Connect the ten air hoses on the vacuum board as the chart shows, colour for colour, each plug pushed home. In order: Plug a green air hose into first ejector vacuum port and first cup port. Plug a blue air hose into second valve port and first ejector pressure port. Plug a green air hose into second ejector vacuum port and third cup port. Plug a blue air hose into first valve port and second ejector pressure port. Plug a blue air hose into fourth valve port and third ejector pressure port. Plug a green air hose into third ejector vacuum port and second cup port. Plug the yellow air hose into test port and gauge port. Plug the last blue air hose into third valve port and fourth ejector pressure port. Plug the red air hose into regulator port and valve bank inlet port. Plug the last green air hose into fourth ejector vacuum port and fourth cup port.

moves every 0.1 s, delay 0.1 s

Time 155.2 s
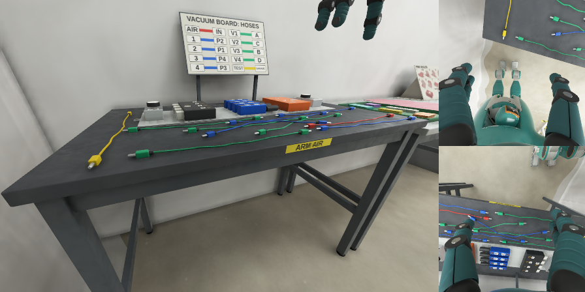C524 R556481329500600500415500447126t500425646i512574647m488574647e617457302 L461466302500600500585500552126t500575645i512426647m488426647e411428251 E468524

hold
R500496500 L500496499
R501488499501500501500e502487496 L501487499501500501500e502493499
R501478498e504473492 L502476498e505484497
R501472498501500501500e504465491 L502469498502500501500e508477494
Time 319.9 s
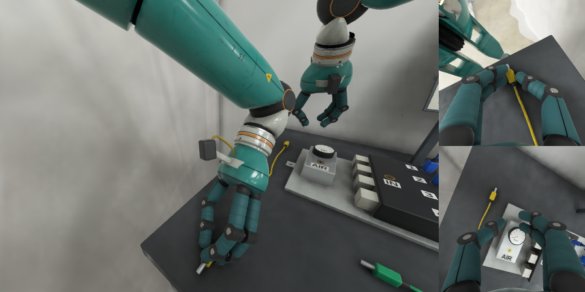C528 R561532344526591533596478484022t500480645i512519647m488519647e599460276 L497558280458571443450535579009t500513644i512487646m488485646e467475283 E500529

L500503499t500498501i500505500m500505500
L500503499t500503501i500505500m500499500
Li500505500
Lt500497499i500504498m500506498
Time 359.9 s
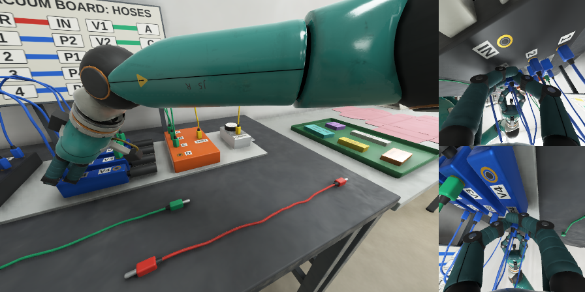C528 R429546311431570517508531405003t500489643i512500642m488519648e540497279 L387547307566570526497468595002t500511644i512501642m488482648e364461233 E500529

R516484495t500493502i500515504m500501499 L486484493t500507501i500485503m500499499
R522478493t500496501i500509502m500497499 L480478490i500491502m500502500
R525477492500499499500 L479474489t500502500i500495501
R530478493499498497500 L484467490499500502500m500502500
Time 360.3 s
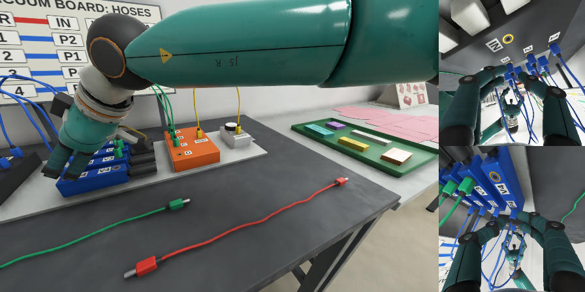C528 R436538309431571517508531405021t500481645i512517646m488521647e548493282 L381539304566571526497468595020t500519645i512483646m488480647e363458229 E500529

R535481494498497494500t500499500 L492458491498500503500
R537488496497495491500 L504452493497500504500
R537494497497493489500 L514450495497500505500
R536498498497492488500 L518449497497500506500
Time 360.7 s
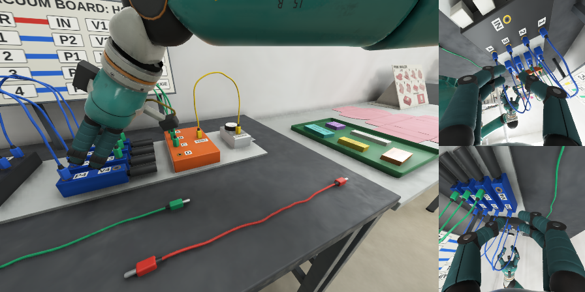C528 R451532306438577512516527405022t500480646i512518646m488520646e560486285 L379520300562575524498470595021t500520645i512482646m488481647e363450220 E500529

R536499499498492487500 L520450497497500507500
R538499498498492486500 L526454497497501507500
R541500497498493486500 L534460496497501506500
R543500496498493486500 L543473495496500506500
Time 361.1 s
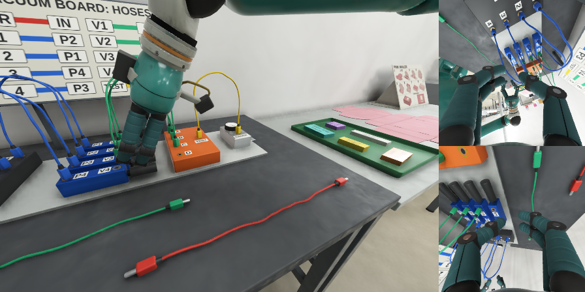C528 R470531305455589502533519407022t500480646i512519646m488520646e569478285 L391498299553582521502474597021t500520645i512482646m488481647e363444212 E500529

R544501495499492486500 L550486494496500506500
R543501495499493487500 L553495493497500506500
R541501495499494488500 L554500493498500506500
R541502494500493488500e517485497 L554502492497500506500
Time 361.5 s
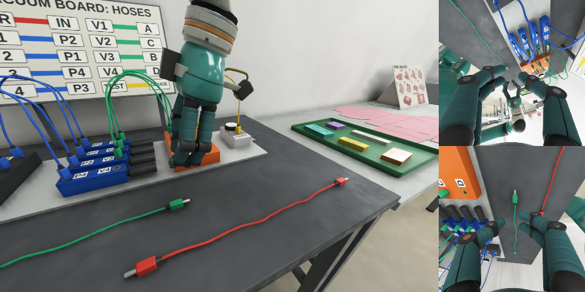C528 R489532303473596497544510411022t500480646i512519646m488520646e578473284 L413495295544588517504479598021t500520645i512482646m488481647e364443214 E500529

R542502494500493488500 L554503493497500505500e505498525
R544502495501494488500 L553508493497500506500e507496531
R546504495501494489500 L553514493497500507500e510496538
R548506494501494490500 L550522493496500508500
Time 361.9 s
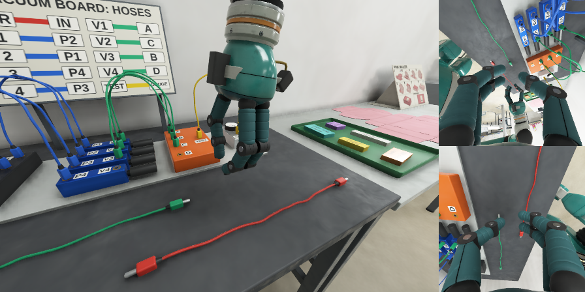C528 R506532300488599497553504415022t500480646i512519646m488520646e584468283 L433497292536592514506483598021t500520645i512482646m488481647e365442223 E500529

R549506494501494490500 L548526494496500509500
R550506494501494490500 L546528494496500509500
R550506495501494491500 L546529494496499509500
R550506495501495491500 L546530494496499509500e538502556
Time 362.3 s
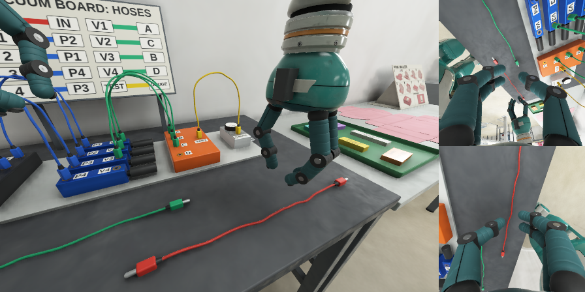C528 R528535298502600498560497420022t500480646i512519646m488520646e596465278 L453508289524597508508490599021t500520645i512482646m488481647e373443244 E500529

R550506494501495491500 L546530494495500509500e546503555
R547506494502494490500 L545531494495500510500e553506553
R543507495503493489500 L543533495495500512500e561510550
R537506496504491487500 L542535496494500514500e568514545
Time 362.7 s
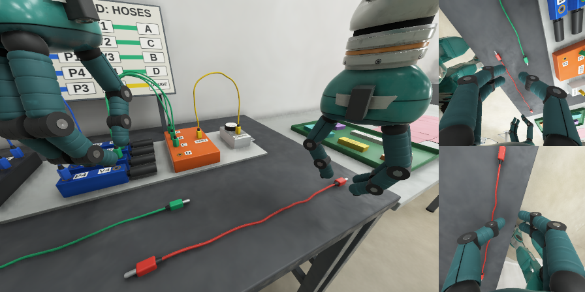C528 R549537295516599501566490426022t500480646i512519646m488520646e607463270 L472522286509600501509498600021t500520645i512482646m488481647e393444268 E500529

R533505496505490486500 L540537496493500516500e573518538
R530505495505490485500 L539538496493500516500
R527505495505491486500 L535536496494500515500
R517502497504495492500 L522522497496500510500
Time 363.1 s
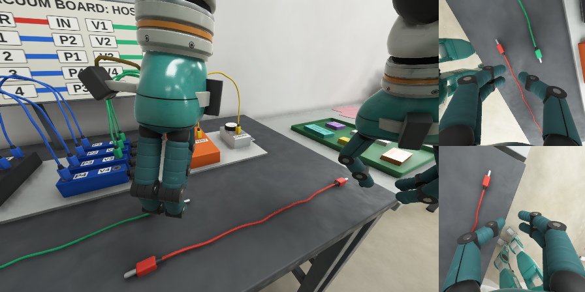C528 R565540293537592513574479435022t500480646i512519646m488520646e612462267 L490540284482598490508512599021t500520645i512482646m488481647e431455286 E500529

R506500499501498497500 L508507499
hold
L499500500
R499501500
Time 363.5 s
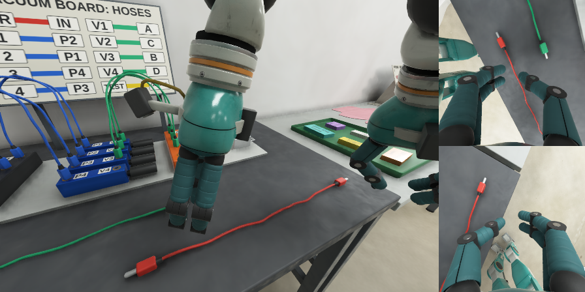C528 R567539293540591515574478437022t500480646i512519646m488520646e612462266 L492541283479597489507513599021t500520645i512482646m488481647e435456287 E500529

hold
hold
L500500501
hold
hold
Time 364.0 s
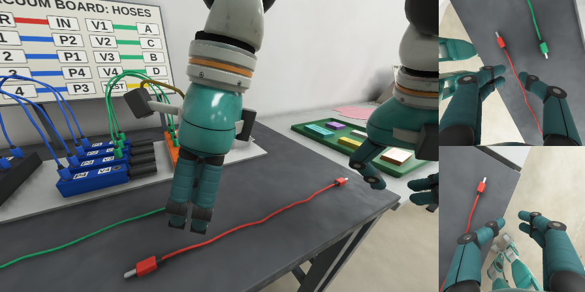C528 R567540293540591515574478436022t500480646i512519646m488520646e612462267 L492541284479597489507513599021t500520645i512482646m488481647e435456287 E500529

hold
L494503496497500507500
L487506493494500514500
L484507492493499517500
